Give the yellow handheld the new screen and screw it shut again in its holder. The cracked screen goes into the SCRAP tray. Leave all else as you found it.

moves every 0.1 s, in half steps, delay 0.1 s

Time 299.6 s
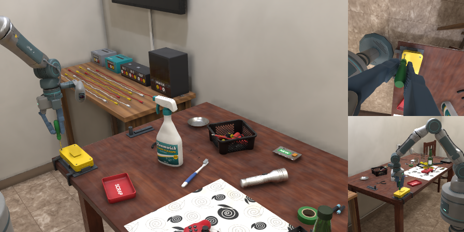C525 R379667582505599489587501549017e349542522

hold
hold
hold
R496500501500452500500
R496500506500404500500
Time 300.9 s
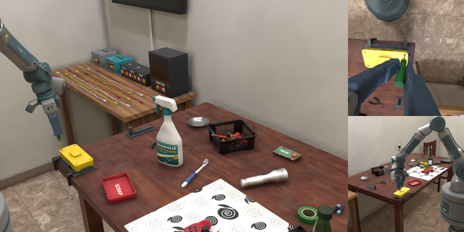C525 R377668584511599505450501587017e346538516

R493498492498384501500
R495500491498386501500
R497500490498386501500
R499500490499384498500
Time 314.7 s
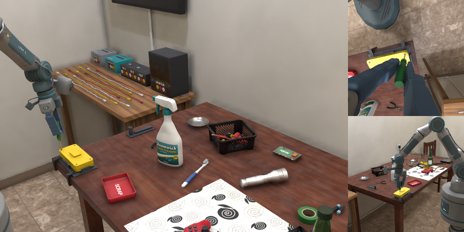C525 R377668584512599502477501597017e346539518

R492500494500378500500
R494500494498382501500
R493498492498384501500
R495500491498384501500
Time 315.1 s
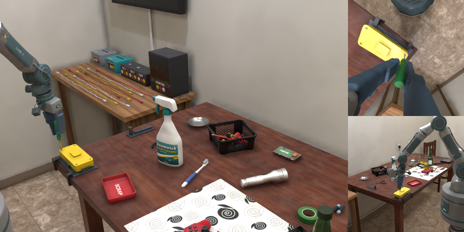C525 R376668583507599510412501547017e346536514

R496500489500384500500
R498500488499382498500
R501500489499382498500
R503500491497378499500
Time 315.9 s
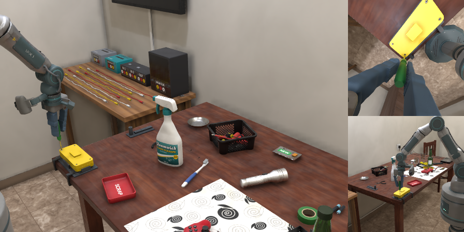C525 R376668580489599506465502406017e352538514

R510500497500372500500
R508500499502372499500
R509500501502374499500
R504496501501400497500
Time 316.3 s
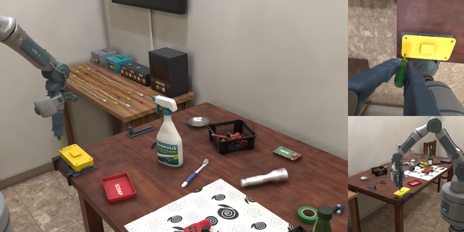C525 R378668579488599495551502414017e354541518

R502488499501456497500
R497484497501522497500
R492484496500580500500
R491492497500612500500
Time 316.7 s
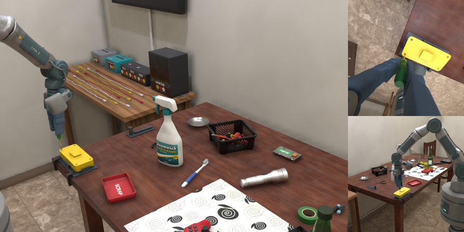C525 R378666579490599494565502424017e353541518

R489494499500622500500
R489494499500622500500
R490492501501622502500
R490492503501624502500
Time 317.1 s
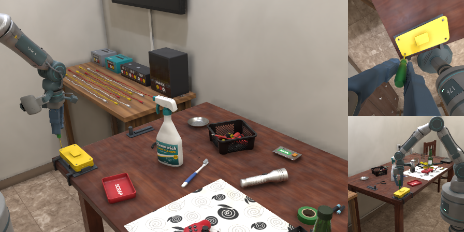C525 R376665580489599503486502401017e352538515

R491494505500624500500
R494494506500622500500
R494496506500620500500
R497496505500620500500
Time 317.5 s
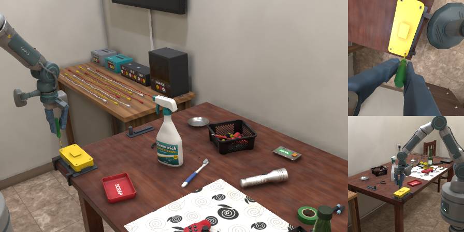C525 R375664581495599511415501447017e349536511

R498496507502618499500
R501496508502618499500
R502498506500618500500
R504498505500620500500
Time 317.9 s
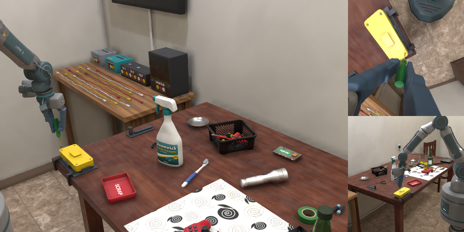C525 R375664583504599511404501527017e346535511

R506498504499622498500
R507496502501624497500
R508498499499624498500
R510498499500624500500
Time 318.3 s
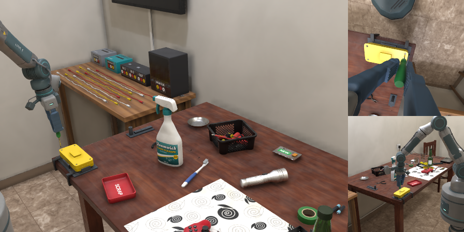C525 R377664584512599504457501590017e345536514

R508498498500624500500
R507496496499626498500
R506498492499626498500
R505498490499624498500
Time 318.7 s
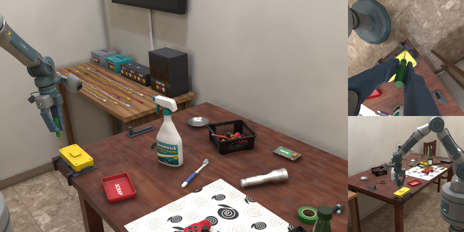C525 R379664583510599494542502591017e347539518

R503498489500624500500
R501496491500612500500
R500496494500572500500
R499498496
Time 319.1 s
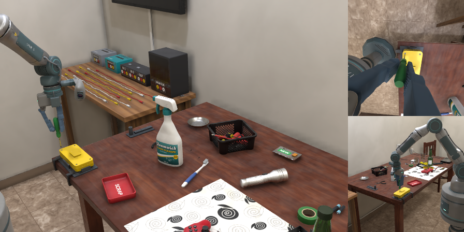C525 R379664582503599489592501539017e349541520

hold
hold
R497496499500500500500
hold
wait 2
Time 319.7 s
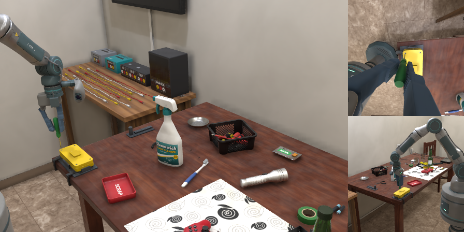C525 R379664581502599488596502527017e350541520

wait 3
R499506498500504500500
R499512498500506500500
R499514498
R499508498
R499504498
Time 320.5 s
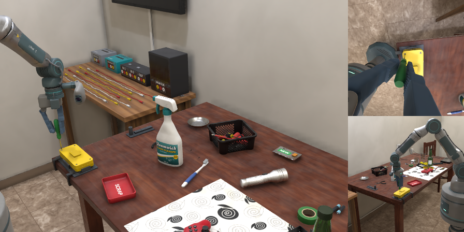C525 R379667581501599488597502524017e351542521

R497502499
hold
R497500499
hold
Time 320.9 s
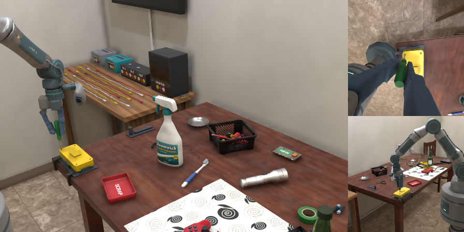C525 R379668581501599488597502524017e351542522

hold
R498500501500456500500
R497500505502410499500
R496500506502384499500
R493500504502382499500
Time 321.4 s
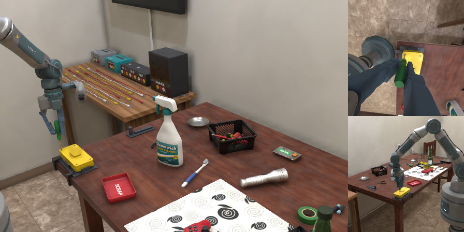C525 R379668582505599489586502551017e350542522

R493500504500380500500
R492500502500380500500
R492500501501382502500
R491500499501382502500
